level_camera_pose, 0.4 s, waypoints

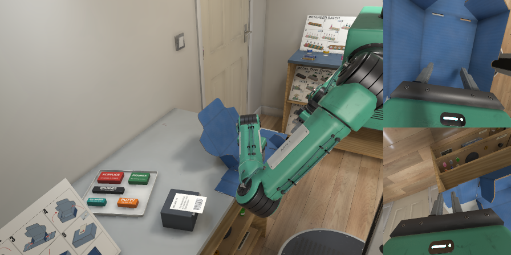R 436 773 1199, -43 88 17, -62 -15 -77, 20. L 212 786 1033, 16 95 26, 83 0 -55, 70. Base. Camera 1649, -4 52 86, 100 7 0
R609693550457588517438485423020 L553696508516595526583500445070 B500500500

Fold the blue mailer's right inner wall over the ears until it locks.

R611705551448582526448494415020 L553701509516595527583501445070
